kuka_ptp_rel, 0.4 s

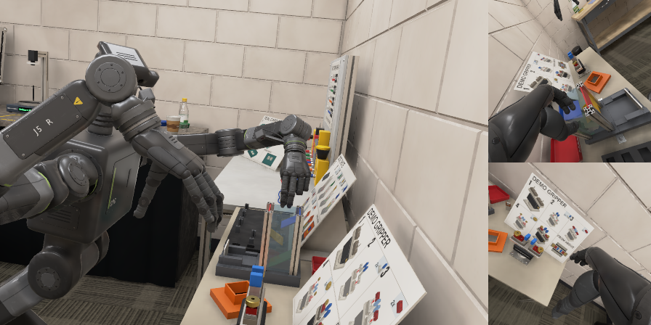R joints 41 95 11 109 98 -96 20, 362 -449 296, 0 0 -100, 100 0 0, 96, tips 15 -12 123, 21 106 124, 4 106 125, -13 107 122, -28 104 102. L joints 102 34 -75 79 118 -74 -38, 538 67 191, 0 -11 -99, -8 99 -11, 22, tips 15 -29 124, 24 -65 125, 6 -65 125, -10 -40 66, -22 -39 59. Torso joints 204. Base. Camera 511 -1090 524, -8 98 -20, 99 10 10

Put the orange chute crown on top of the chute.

R: PTP_REL {A1 -0.13, A2 0.15, A3 0.03, A4 0.01, A5 0.10, A6 0.14, A7 0.02}
L: PTP_REL {A1 3.54, A2 1.11, A3 -2.10, A4 7.83, A5 -6.05, A6 7.94, A7 20.76}
L: GRIP(69.5)
L: SET_thumb({thumb_x -0.1, thumb_y 21.3, thumb_z 0.1})
L: SET_index({index_x 0.0, index_y -21.8, index_z -0.1})
L: SET_middle({middle_x 0.0, middle_y -21.3, middle_z 0.1})
